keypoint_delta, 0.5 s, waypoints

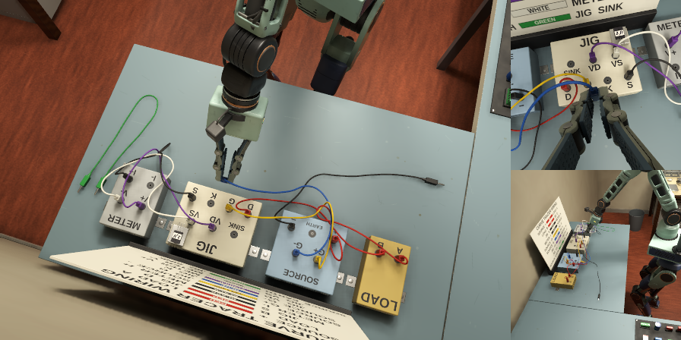R -70 806 246, -19 88 -44, -97 -8 25, 11. Base. Camera 1772, -1 95 30, 100 1 0

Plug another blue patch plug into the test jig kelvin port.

R468552495482472463504477461
